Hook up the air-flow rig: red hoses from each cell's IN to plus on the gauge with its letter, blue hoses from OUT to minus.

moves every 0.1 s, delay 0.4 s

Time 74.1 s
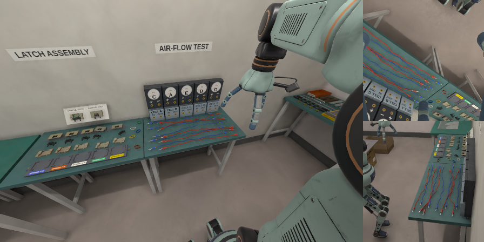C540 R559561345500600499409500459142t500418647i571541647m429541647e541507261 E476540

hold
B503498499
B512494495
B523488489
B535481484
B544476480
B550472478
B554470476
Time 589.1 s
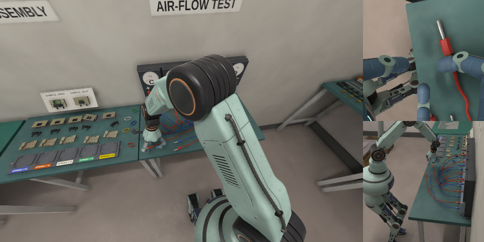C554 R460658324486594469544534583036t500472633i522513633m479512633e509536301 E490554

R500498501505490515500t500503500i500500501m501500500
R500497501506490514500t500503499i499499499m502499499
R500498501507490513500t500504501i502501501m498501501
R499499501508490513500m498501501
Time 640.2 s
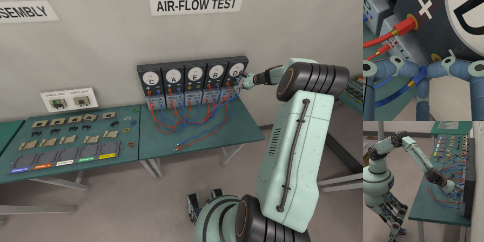C554 R596629428467570564580485558012t500485632i511507632m487506632e581548319 E490554

R499500503514506507500t500505497m508496495
R500500503513507505500t500506496m509495494
R500500504508505503500i499499500m509494493
Rt500507496i498500500m510493493
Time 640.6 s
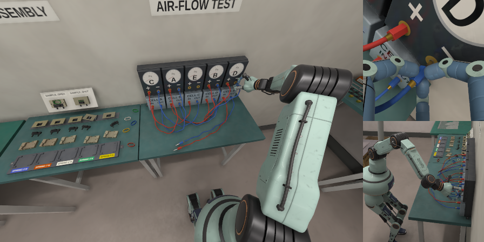C554 R596628429460551577584486553010t500485632i508505630m486506632e584549319 E490554

R499499504
hold
hold
Rt500510494i493497496m514490489
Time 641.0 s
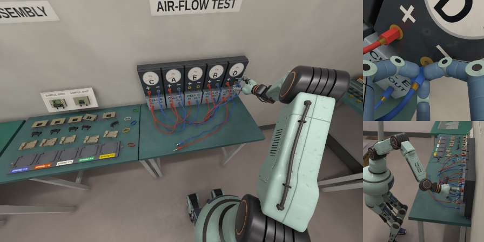C554 R597628430464536586589484543010t500485631i509504630m487507632e584550319 E490554

R499499504t500512492i491496493m516488486
R498499505
R498500507i491496494
R498500508
R498499508i494496497
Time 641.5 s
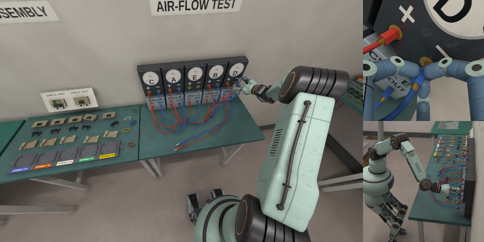C554 R597628431464536586589484543010t500485631i509504630m487507632e584550319 E490554

hold
Rm519491485
hold
Rt499512491i496496498
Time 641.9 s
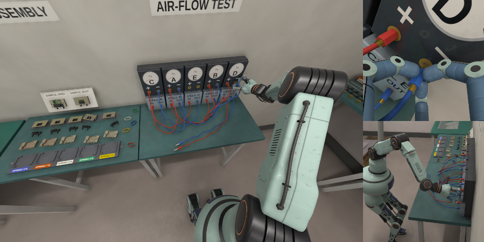C554 R596628432464536586589484543009t500485631i506504628m485505632e584551320 E490554

R500500501
hold
Rt499513491i497496499m520491484
hold
R500500500500500500500
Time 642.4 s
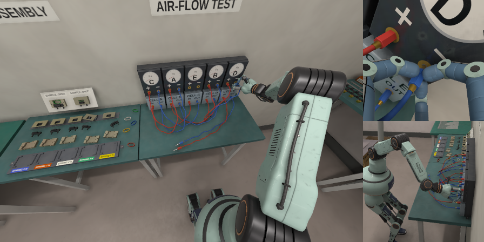C554 R596628432464536586589484543009t500485631i506504629m485505632e584551320 E490554

hold
Rt499513490i497496499m520490483
hold
Rt499512490i498496499
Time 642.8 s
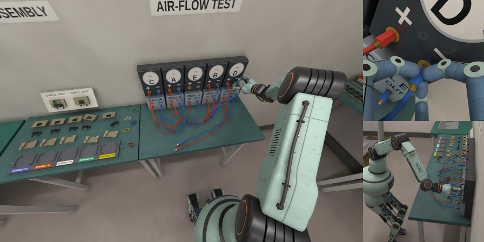C554 R596628432464535586589484543009t500486632i507504629m485505632e584551320 E490554

R500500502t500506496i499498500m510495493
R499500504t500499500i499500500m500500501
R499500504499499500500t500498500i501502500m498501500
Rt500496500i503503500m496502500
Rt500496500i504503500m496502500
R499500501
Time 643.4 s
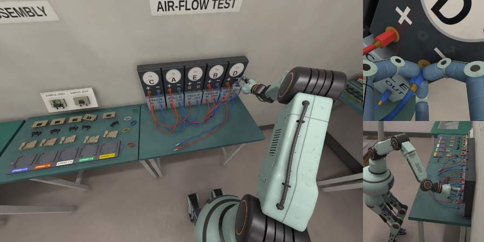C554 R596628432464535587589484543009t500486632i507504630m486505632e584551320 E490554

Rt500499500i503501500m499501500
Ri503501501
R499500499501501500500m501500500
R500501497502502501500
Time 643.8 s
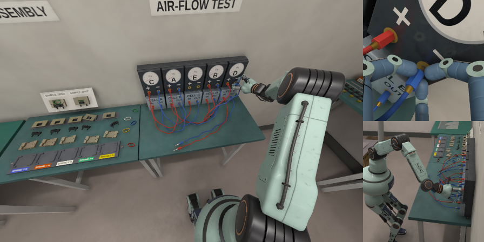C554 R596628433464536586589485544016t500482632i509506629m483507632e584552320 E490554

R501501495503503501500i504502501
R502502491502504501500i504502502m501501500
R502502487502505502500t500500501i504502502
R502501483501505502500m501502500
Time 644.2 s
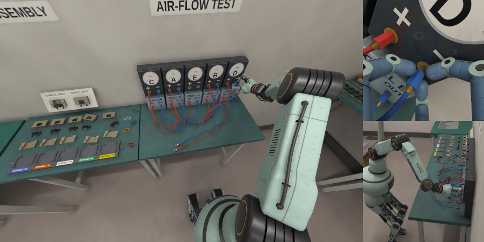C554 R596628433464535587589484543019t500481632i511506629m482508632e584552320 E490554

R502501486500504501500i502501501
R501501493500502500500i501501501
hold
Rt500502500i500500501m501500500
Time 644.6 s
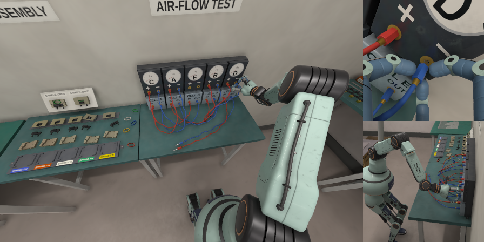C554 R597629429469531590592485537021t500481632i515508631m483508633e584550319 E490554

Rt500505500i496498500m504498500
Rt500505500
Rt500505500i495497500m504497500
Rt500504500i496497500m504497500
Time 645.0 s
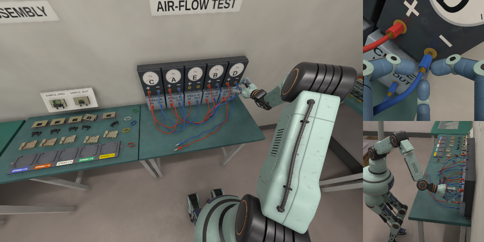C554 R597629425472531591593485534023t500480633i516509632m483510633e583547318 E490554

Rt500504500i496497500m504497500
Rt500504500i496497500m505498500
Rt500505500i495498500m505498500
Rt500505500i495498500m505497500
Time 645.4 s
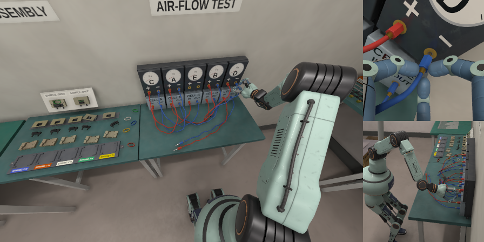C554 R597629425472531591593485534014t500486633i513508633m487508633e583547318 E490554

Rt500505499i495498500m501499499
Rt500501499i499500500m502499499
Rt500506496i494497496m507495495
hold
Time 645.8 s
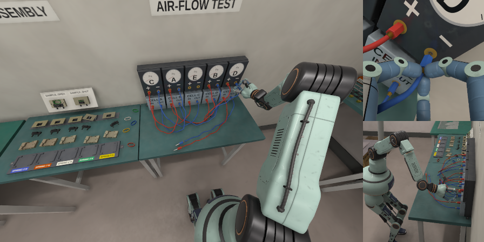C554 R597629425472531591593485534005t500489633i509505633m490506633e583547318 E490554

hold
hold
R500500502
hold
R499500504
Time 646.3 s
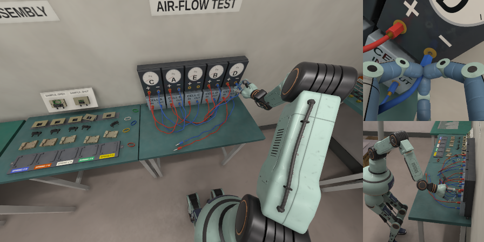C554 R597629425472531591593485534003t500490634i506504633m491506634e583547318 E490554

R498500506
R498501509i495497496
R497501513
R497501515
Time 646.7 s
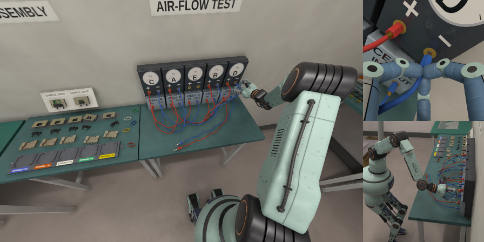C554 R598629425472531591593485534003t500491634i506504633m491506634e583547318 E490554

R496501518i495497497m508495495
R495501520
R496502519t500509496i494497497m510496495
R497501516
